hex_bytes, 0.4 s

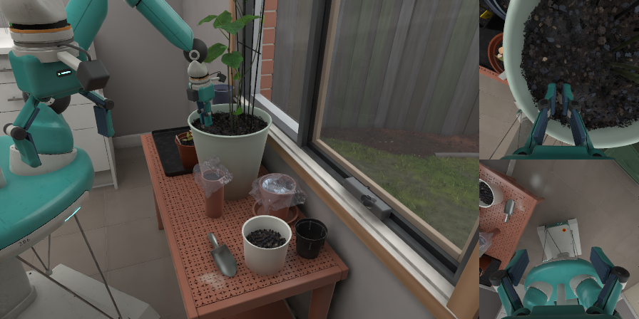R -227 222 410, 0 100 0, -58 0 -82, 96. L -104 450 1038, 9 99 10, 71 0 -70, 9. Camera 702, 1 50 87, 100 -2 0

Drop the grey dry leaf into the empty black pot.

8008008008008008000007A17D4596800800800FF6
